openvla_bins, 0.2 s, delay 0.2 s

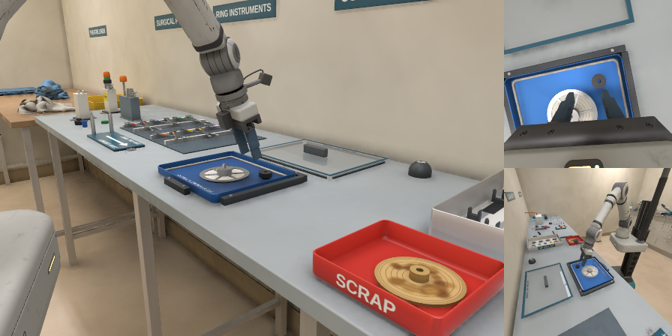R -5 -39 910, 28 86 44, 50 26 -82, 48. Camera 294, -1 -96 -29

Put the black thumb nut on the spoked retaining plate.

138 131 127 117 124 147 110
